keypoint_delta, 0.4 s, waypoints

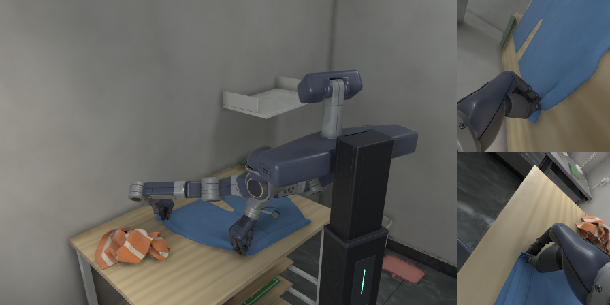R 30 917 1187, 2 100 3, -78 3 -63, 0, tips 16 38 125, 22 51 126, 8 52 125, -13 47 122, -27 49 109. L -306 916 1437, -12 96 26, -78 7 -62, 0, tips 14 -39 125, 22 -51 126, 3 -49 126, -12 -47 122, -27 -49 109. Base. Camera 1735, -1 39 92, 100 3 0

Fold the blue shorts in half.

R508484506500500499500500499t506542476i496474487m496487493r500500500l500500500 L513473510499500501499500501t507458475i496526487m502512494r500500500l500500500 B501500500
